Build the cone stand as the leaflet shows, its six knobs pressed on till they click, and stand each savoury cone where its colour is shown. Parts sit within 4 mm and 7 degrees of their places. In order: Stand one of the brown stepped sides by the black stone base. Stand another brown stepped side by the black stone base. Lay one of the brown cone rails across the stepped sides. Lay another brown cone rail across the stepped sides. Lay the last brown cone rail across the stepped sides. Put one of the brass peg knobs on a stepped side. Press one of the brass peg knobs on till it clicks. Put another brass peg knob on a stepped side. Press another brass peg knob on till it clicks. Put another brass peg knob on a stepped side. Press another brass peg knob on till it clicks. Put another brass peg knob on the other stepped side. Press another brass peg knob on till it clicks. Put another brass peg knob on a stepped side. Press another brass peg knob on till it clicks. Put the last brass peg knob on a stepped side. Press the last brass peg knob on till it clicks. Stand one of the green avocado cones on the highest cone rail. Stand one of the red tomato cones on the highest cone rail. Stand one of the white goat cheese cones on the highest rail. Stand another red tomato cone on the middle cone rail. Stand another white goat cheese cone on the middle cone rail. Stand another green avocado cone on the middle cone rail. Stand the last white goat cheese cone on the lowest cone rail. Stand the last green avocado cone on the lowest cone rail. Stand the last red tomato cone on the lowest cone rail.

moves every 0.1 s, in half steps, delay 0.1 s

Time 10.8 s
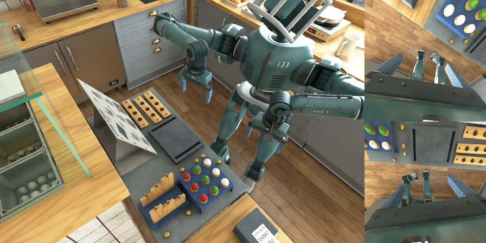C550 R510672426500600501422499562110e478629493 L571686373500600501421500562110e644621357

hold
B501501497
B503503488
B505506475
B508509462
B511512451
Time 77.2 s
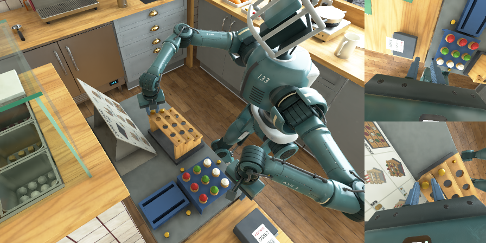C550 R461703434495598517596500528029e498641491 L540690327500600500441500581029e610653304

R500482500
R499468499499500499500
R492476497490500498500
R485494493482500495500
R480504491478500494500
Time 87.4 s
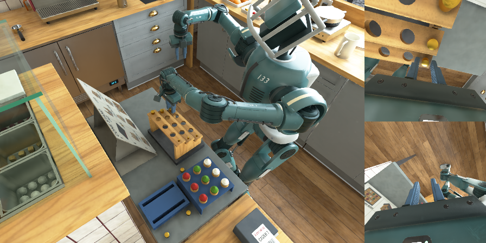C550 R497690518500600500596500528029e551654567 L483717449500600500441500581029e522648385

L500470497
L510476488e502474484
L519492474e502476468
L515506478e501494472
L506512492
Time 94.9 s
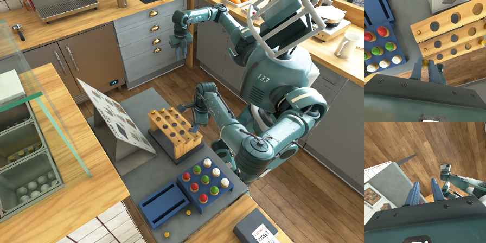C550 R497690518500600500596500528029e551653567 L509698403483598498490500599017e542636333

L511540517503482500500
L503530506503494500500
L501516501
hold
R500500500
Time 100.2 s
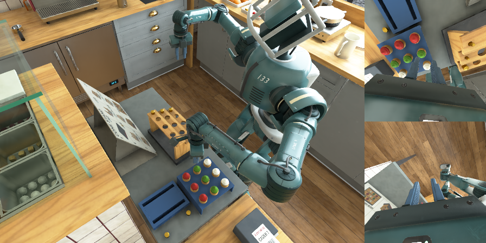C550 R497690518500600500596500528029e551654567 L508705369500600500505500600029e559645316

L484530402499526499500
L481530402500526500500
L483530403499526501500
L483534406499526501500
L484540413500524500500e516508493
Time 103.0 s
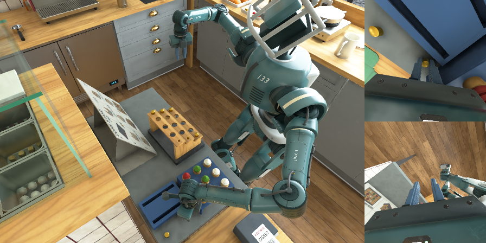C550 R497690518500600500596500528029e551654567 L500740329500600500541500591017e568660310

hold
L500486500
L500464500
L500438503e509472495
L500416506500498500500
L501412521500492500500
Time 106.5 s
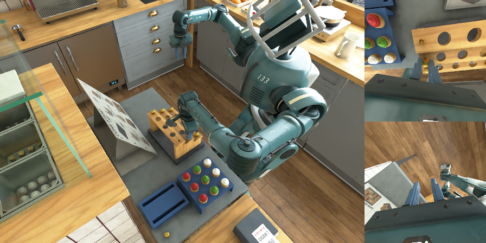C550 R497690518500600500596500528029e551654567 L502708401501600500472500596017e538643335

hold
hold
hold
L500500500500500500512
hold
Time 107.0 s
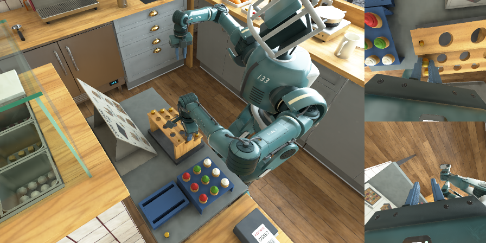C550 R497690518500600500596500528029e551654567 L502710401501600500472500596017e537644335

hold
hold
L500490500
L500474500
L504472490
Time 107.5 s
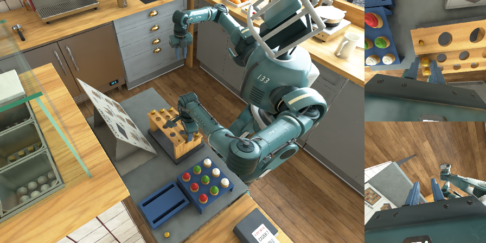C550 R497690518500600500596500528029e551654567 L502709401501600500472500596029e538644335

L509484475
L509500472
L503512483
L502514496
hold
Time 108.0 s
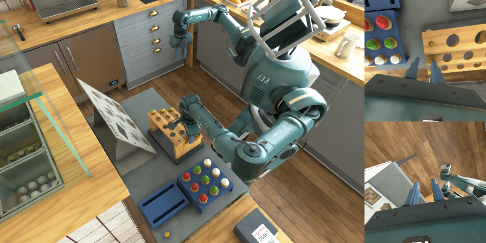C550 R497690518500600500596500528029e551654567 L504707396500600500472500596029e541643332

L500504500500500500500
hold
hold
L500516500
L500526500
L501526499
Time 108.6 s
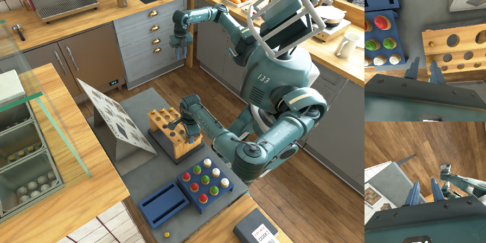C550 R497689518500600500596500528029e551654567 L504708397500600500472499596028e541644331

hold
hold
L503502497e498490504
L502478493
L493454479497498500500
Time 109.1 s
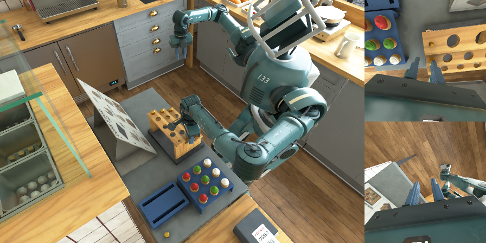C550 R497690518500600500596500528029e551654567 L504707396500600501472499596029e541643331

L488448456498494504500
L482478434498492504500
L477510420498492504500
L475530410498490504500
L474534406497488506500e538518464
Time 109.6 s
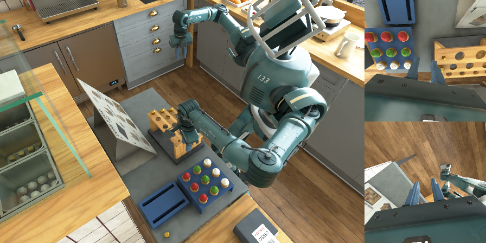C550 R497690518500600500596500528029e551654567 L499702381497600499467500594029e548641325

L473536405497488506500e533516471
L473536405497488506500e533516474
L473536405497490506500
L473534405496490504500
L473536405497488506500
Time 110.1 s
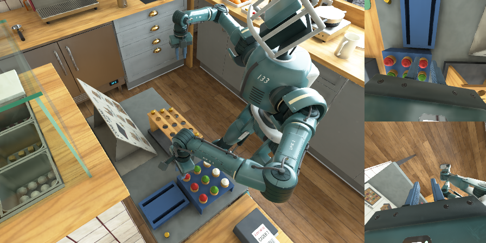C550 R497690518500600500596500528029e551654567 L492712355493600497457500590029e558647316

L473536405497488506500
L474536406497490506500
L474534406497490506500e509512495
L473534405496488504500e500508500
L474534406496488504500
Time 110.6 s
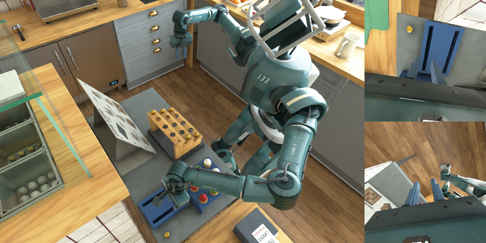C550 R497689518500600500596500528029e551654567 L484721329489599493448500585029e562652313

L477532415497490506500
L479528426497492506500
L484526449497494503500
L489522471
L495512489
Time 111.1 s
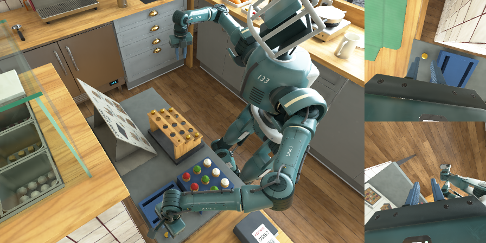C550 R497690518500600500596500528029e551654567 L479729310486599490441500581029e560657314

hold
hold
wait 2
L497522500
L497544500
L499548501
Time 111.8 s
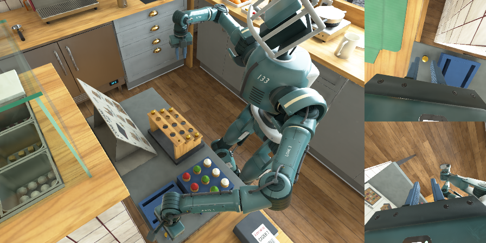C550 R497690518500600500596500528029e551654567 L478732309486598490441500581029e558658315

L499536501
L499520501
hold
hold
hold
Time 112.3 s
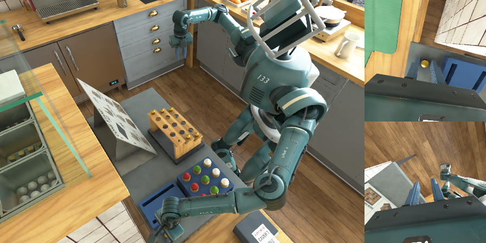C550 R497690518500600500596500528029e551654567 L478740309486598490441500581029e557662316

L501500499500498500471
hold
hold
hold
hold
hold
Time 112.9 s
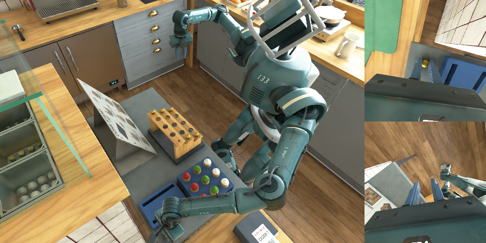C550 R497690518500600500596500528029e551654567 L478740309486598490441500580017e557662316

L500486503
L501464510e509476495
L504448527e512470492
L507446548e509470492
L511452570e509474495
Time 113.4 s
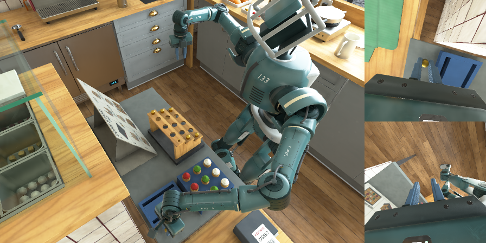C550 R497690518500600500596500528029e551653567 L479732313486598490441500580017e558658315

L513454587e506476497
L513452595e497472503
L513452598
L515454599
L516454598
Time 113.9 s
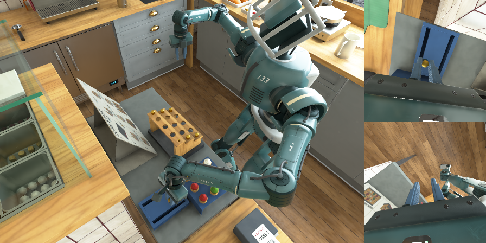C550 R497690518500600500596500528029e551654567 L482719337486598489441500580017e559651315

L515454597
L515454597e474470522
L515454597
L515452597
L515452597501500501500
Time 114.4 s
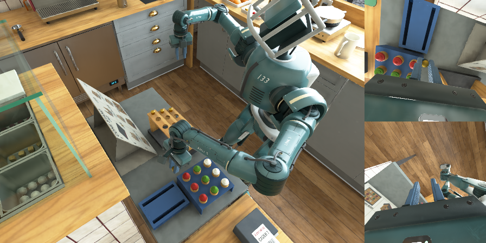C550 R497690518500600500596500528029e551654567 L487706363486598489441501580017e552644320

L516454598
L515456594e464470543
L512458588e465468547
L511468572e471476542
L507484548
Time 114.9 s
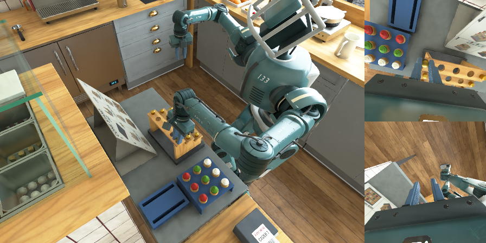C550 R497690518500600500596500528029e551653567 L491694388486598489441500580017e543637331

L505494526
hold
hold
hold
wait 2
L500528500
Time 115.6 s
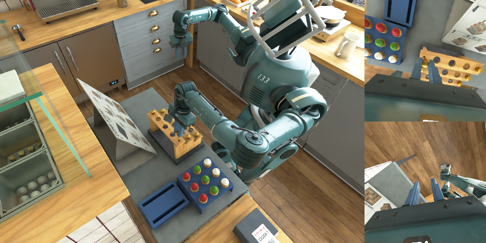C550 R497690518500600500596500528029e551653567 L492693393486598490441500580017e540635335

L501554501499500499500
L501548501
L500526500
L500516500
L500516500
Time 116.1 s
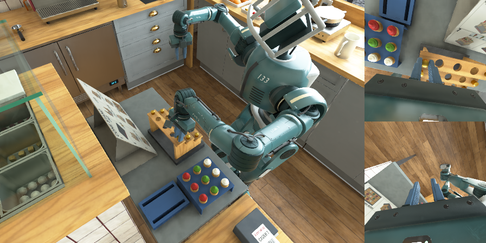C550 R497690518500600500596500528029e551653567 L492702393487598489441501580017e539639335

L500510500
hold
hold
L500500500501500499512
hold
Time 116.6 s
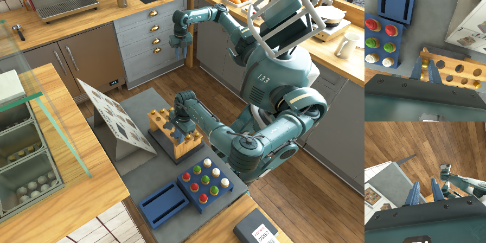C550 R497690518500600500596500528029e551653567 L492704393486598489441501580017e538641335

L500500500500500500500
hold
L500498500
L500482500
L501468499501500499500
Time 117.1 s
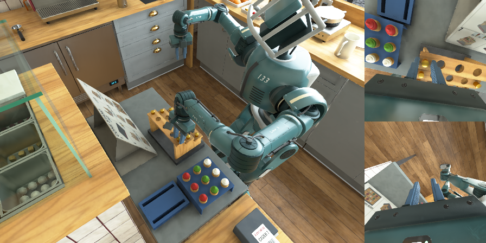C550 R497690518500600500596500528029e551653567 L492703393487599489441501580029e538641335

L507476493506500492500
L512494486512500486500e513500485
L515504483515500483500
L514504486513500485500
L510508490507500490500
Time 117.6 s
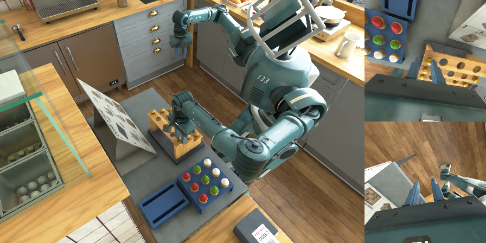C550 R497690518500600500596500528029e551654567 L494700390497600498441500580029e541640332

L503514497
hold
L500506500
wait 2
L500516500
L500526500
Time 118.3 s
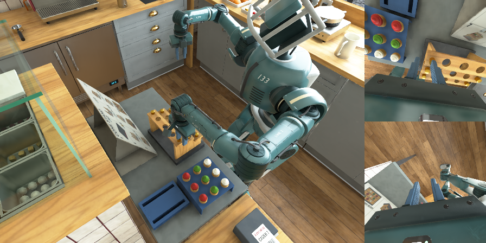C550 R497690518500600500596500528029e551654567 L495701390499600500441499580029e542642331

L501528499
L503526497499500496500
hold
hold
hold
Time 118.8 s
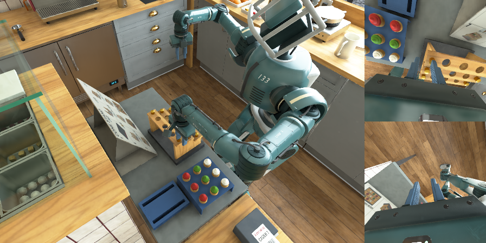C550 R497690518500600500596500528029e551654567 L495702390498600502441498580029e542642330

L503504497496500496513
L506480494
L513458482
L525450465500502500500
L537478449
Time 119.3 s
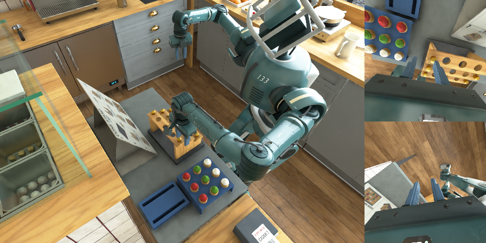C550 R497690518500600500596500528029e551654567 L497696387500600500441500581042e544640329

L543512437499502499500e552502453
L548532429499502499500
L553538425500502500500
L554540424500502500500
L551540423499502499500
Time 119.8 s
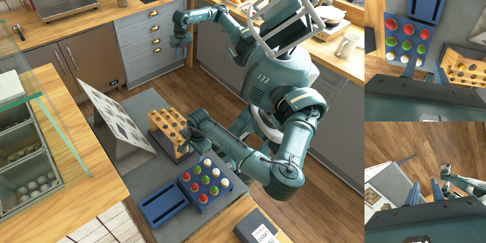C550 R497690518500600500596500528029e551654567 L510701369499600501442499582042e560643316

L551540423499502499500
L553538425499504499500
L548534432
L541532442
L528528460
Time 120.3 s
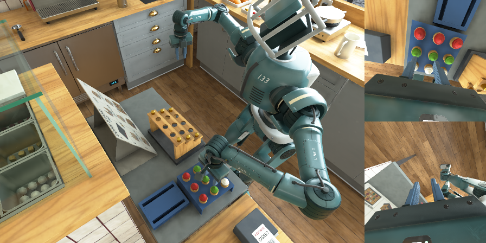C550 R497689518500600500596500528029e551654567 L523711349500600500444500583042e582650306

L516524476
L507514490
hold
hold
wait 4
L499516501500502500500
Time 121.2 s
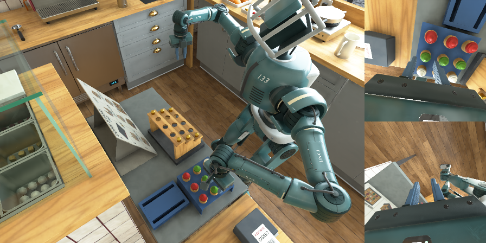C550 R497690518500600500596500528029e551654567 L526715345500600500444500583042e589653304

L499530501
L500538500e497504500
L500540500e499502499
L500532500
L500522500
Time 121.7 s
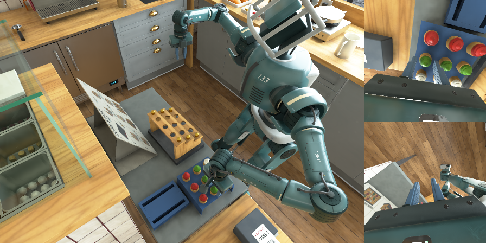C550 R497689518500600500596500528029e551653567 L526722345500600500445500584042e588654304

L500512500
hold
hold
hold
L500500500500500500489
hold
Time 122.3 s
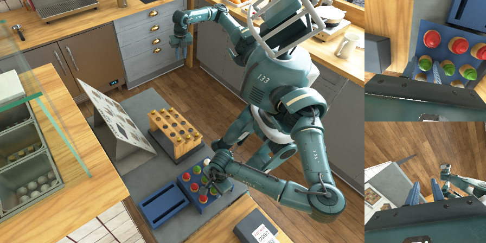C550 R497690518500600500596500528029e551653567 L526725345500600500445500584042e587655304

hold
hold
L500488500
L500466500
L499436501
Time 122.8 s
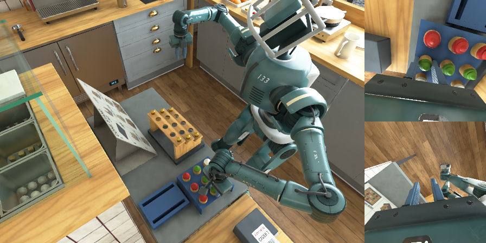C550 R497690518500600500596500528029e551653567 L526724345500600500445500584032e587654304

L500412500
L500400503
L497398506
L484410521500500500500e472466508
L469430543e447460514
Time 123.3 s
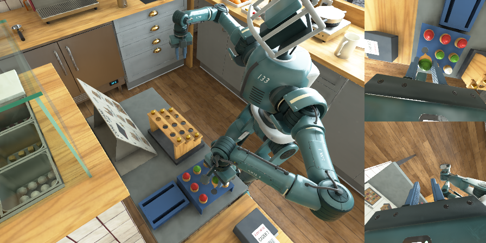C550 R497690518500600500596500528029e551653567 L526701346500600500445500584032e589650304

L453450564500498500500
L444470578
L440482585
L438488586
L437486588501498501500e411472557
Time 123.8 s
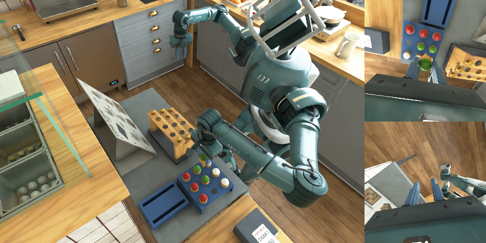C550 R497690518500600500596500528029e551654567 L514689363500600500444500583032e568640312

L437484588e416472563
L437484588501498501500e422476569
L438486586
L438486586500498500500
L440484588
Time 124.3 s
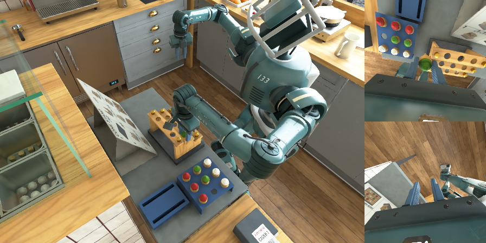C550 R497690518500600500596500528029e551654567 L497685387500600500443500582032e545634330

L440486588
L437486588501498501500
L437486585e457492599
L440486582
L446498574
